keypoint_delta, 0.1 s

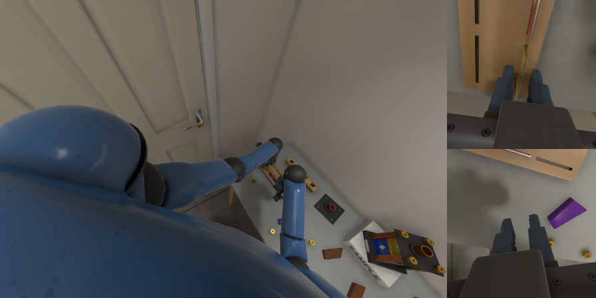R 291 753 230, 6 100 -4, 81 -8 -59, 21. L 263 843 443, 0 100 0, -88 0 -47, 22. Base. Camera 891, 0 83 56, 100 0 0

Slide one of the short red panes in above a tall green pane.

R500500500 L500500500520500510481500489 B500500500
